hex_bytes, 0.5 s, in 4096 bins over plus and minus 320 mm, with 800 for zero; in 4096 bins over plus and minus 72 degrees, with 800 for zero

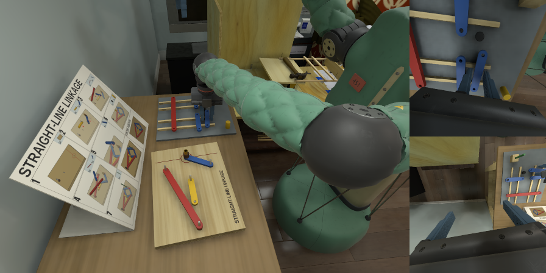R -99 255 985, 0 100 0, 26 0 -97, 110. L 1 543 654, 0 100 -1, 100 0 0, 25. Camera 576, -1 71 71, 100 1 0

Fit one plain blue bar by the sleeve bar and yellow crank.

8028007FE8008008000008058027FE800800800FFF
